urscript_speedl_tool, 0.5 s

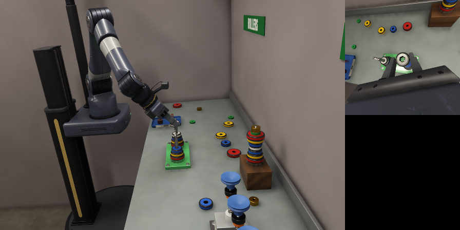R -29 399 963, 61 76 22, 33 0 -94, 38. Base. Camera 580, -3 36 93, 100 9 0

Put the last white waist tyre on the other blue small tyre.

speedl(in_tool([-0.056, 0.002, 0.060, 0.01, 0.00, -0.04]), a=5)
rq_move(186)
set_base([0.000, 0.000, 0.000])
